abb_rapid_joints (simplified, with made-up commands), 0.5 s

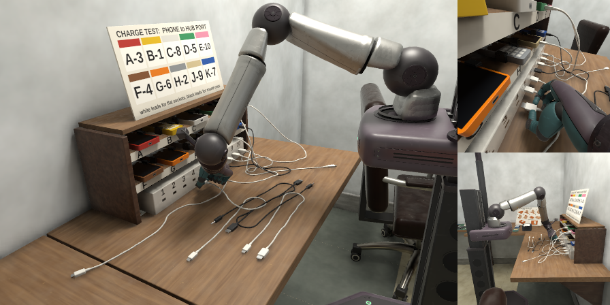R joints -9 70 35 88 92 -79 14, 569 138 22, 49 -7 -87, -13 -99 0, 4, tips 18 33 106, 19 60 108, 7 45 63, -10 43 56, -22 42 51. Torso joints 743. Base. Camera 111 922 479, 40 -84 -37, -91 -41 -5
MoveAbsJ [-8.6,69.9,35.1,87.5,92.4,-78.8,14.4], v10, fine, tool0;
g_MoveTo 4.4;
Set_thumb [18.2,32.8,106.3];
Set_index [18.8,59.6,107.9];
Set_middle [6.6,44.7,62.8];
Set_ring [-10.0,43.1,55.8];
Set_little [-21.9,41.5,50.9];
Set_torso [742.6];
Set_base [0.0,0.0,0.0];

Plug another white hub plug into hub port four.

MoveAbsJ [-8.7,70.8,35.2,84.5,93.8,-79.9,13.4], v30, fine, tool0;
g_MoveTo 0.0;
Set_thumb [18.2,36.8,104.3];
Set_index [19.6,54.5,105.0];
Set_middle [6.6,44.7,63.3];
Set_ring [-10.2,43.3,55.6];
Set_little [-21.5,41.5,50.9];
Set_base [0.1,0.0,0.0];
